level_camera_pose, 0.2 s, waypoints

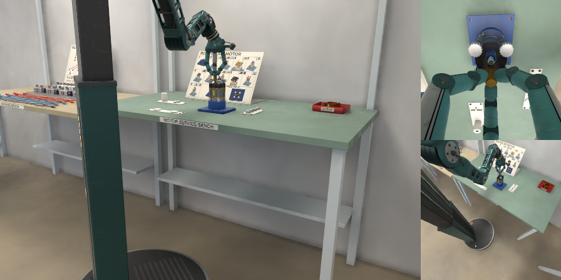R 23 137 1685, 0 100 0, -89 0 -45, 11, tips 0 -14 151, 12 7 151, -12 7 151. Base. Camera 1166, 0 26 96, 100 0 0
R506534671500600500411500455011t500500500i500500500m500500500 B500500500

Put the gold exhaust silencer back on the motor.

R506535671500600500411500455000t500514493i481489488m518489488
